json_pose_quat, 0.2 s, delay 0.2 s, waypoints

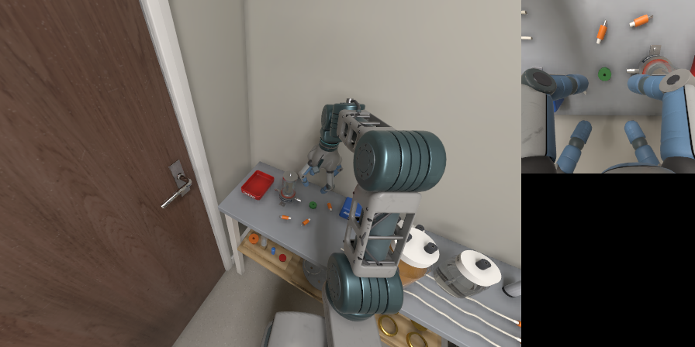R 579 159 162, 0 0 -100, 84 55 1, 72, tips 0 -46 157, 45 0 157, 0 45 157, -45 0 157. Base. Camera 17 189 723, 67 23 -71, 33 -95 0
{"arm": {"position": [0.579, 0.159, 0.162], "rotation": [0.001, 0.476, 0.879, 0.002], "gripper": 0.072, "thumb": [0.000, -0.046, 0.157], "index": [0.045, 0.000, 0.157], "middle": [0.000, 0.045, 0.157], "ring": [-0.045, 0.000, 0.157]}, "base": [0.000, 0.000, 0.000]}

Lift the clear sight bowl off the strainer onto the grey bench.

{"arm": {"position": [0.593, 0.258, 0.180], "gripper": 0.073, "index": [0.046, 0.000, 0.157], "middle": [0.000, 0.046, 0.157], "ring": [-0.046, 0.000, 0.157]}}
